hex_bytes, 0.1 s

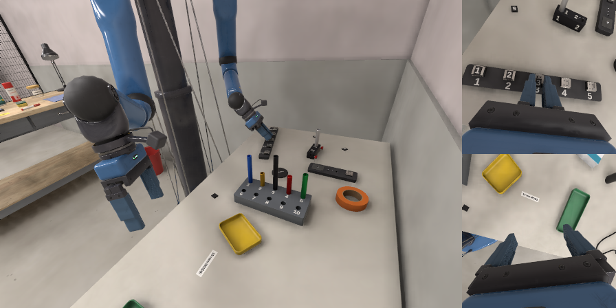R -202 296 306, 18 97 -17, -1 -17 -98, 94. L 136 449 879, 62 75 -22, -34 1 -94, 17. Base. Camera 486, -5 52 85, 100 9 0

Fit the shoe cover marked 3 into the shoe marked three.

800800800800800800000806800805800800800FF7800800800
